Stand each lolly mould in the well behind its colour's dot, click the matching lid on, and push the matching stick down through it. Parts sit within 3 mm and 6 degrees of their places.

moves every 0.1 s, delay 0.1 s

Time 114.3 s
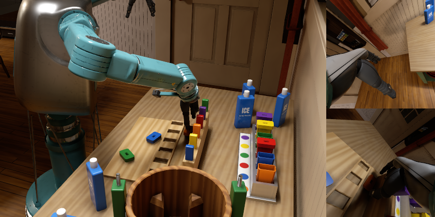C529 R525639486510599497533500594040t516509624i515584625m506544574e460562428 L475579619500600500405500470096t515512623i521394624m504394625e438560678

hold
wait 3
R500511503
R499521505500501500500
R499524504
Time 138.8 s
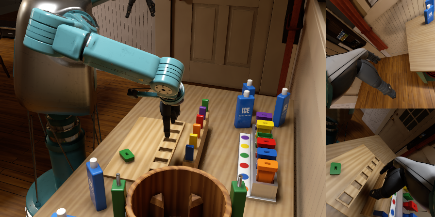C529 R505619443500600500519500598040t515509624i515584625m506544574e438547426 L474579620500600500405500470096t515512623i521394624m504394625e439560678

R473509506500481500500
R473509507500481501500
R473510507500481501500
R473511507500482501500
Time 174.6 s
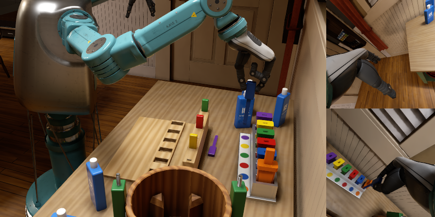C529 R558579426499600501597501476009t515528624i516560625m507545562e471565433 L475579619500600500405500470096t515512623i521394624m504394625e438560678

R533519501
R519519499
R508515499
R502509499499500500500
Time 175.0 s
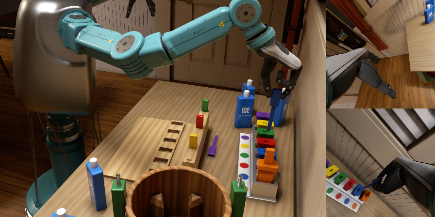C529 R572586427499600500597501476009t515528624i516560625m507545562e484566441 L475579620500600500405500470096t515512623i521394624m504394625e438560678

R500505499
hold
hold
hold
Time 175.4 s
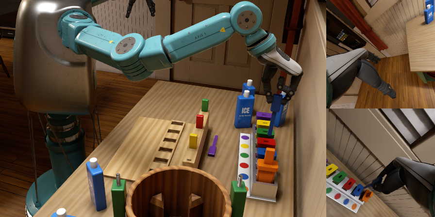C529 R573588427499600500597501477009t515528624i516560625m507545562e483567441 L475579619500600500405500470096t515512623i521394624m504394625e438560678

hold
hold
R500511500500500499500
R500523500500500498500
R500528499
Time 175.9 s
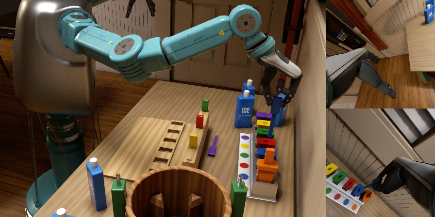C529 R573592427500600499597500476009t515528624i516560625m507545562e483568440 L475579620500600500405500470096t515512623i521394624m504394625e438560678

R500526499501500499500
R499520500501500499500
R499515500
R500516501
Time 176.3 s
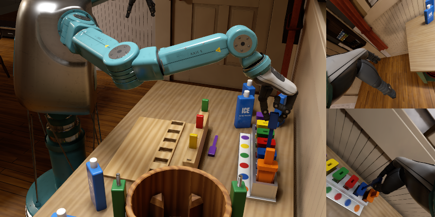C529 R573601427502600500597498476009t515528624i516560625m507545562e479571437 L475579619500600500405500470096t515512623i521394624m504394625e438560678

R500521500
R500525499e495500496
R500527500e496502497
R500526500
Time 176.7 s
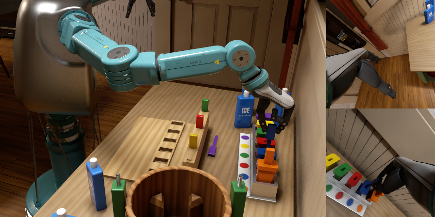C529 R573611427502600500597498476009t515528624i516560625m507545562e477572436 L474579619500600500405500470096t515512623i521394624m504394625e438560678

R500525500
R500518500
R500512500
hold
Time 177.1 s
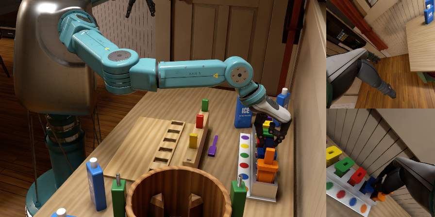C529 R573620427502600500597498476009t515528624i516560625m507545562e476574436 L475579619500600500405500470096t515512623i521394624m504394625e438560678

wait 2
R500501500t500510498i501490497
R500500500t500503499i501497499
Rt500499500i500501500
Rt500499500i500501500
Rt500498500i499502500
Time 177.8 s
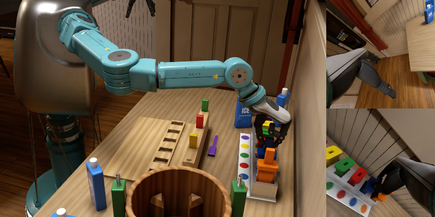C529 R573620427502600500597498476011t515527624i516562626m507545562e476574436 L475579620500600500405500470096t515512623i521394624m504394625e438560678

R500498500t500498500i499502500
R500489500t500494500i499507500m500500502
R500479500t500491500i500512500
R497473503502498500500t500494500i500510500m500500505
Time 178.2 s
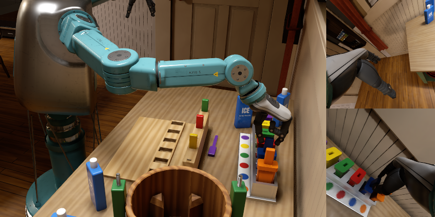C529 R573617427502600500597498476017t515523624i515566626m507545563e476574436 L475579619500600500405500470096t515512623i521394624m504394625e438560678

R494473507504496500500m500498508
R491480510506494499500m500498508
R489489514507492500500m499500506
R488496515509492500500t500501500
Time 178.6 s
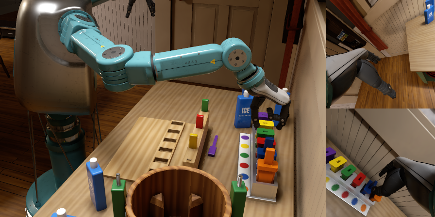C529 R570607430502600507599499483025t515519624i515574626m507543572e474571434 L475579620500600500405500470096t515512623i521394624m504394625e438560678

R488501516509492500500m500501502
R488505516509491500500m500500501
R488508516509491501500
R488511515509491501500
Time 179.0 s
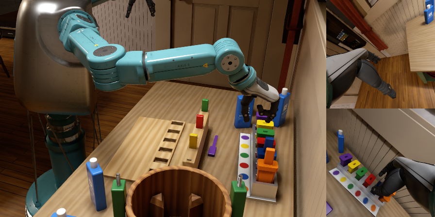C529 R564608438500598520600500496025t515519624i515575626m506544574e469570432 L474579619500600500405500470096t515512623i521394624m504394625e438560678

R488513515509491501500
R488515516509491502500
R488516516509491502500
R488518516509491502500
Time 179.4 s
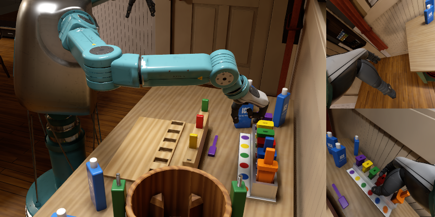C529 R559614445495595532600502509025t515519624i515575626m506543574e466569430 L475579619500600500405500470096t515512623i521394624m504394625e438560678

R488519516509492502500
R489520516509492503500
R488522516508491503500
R488525516508491503500
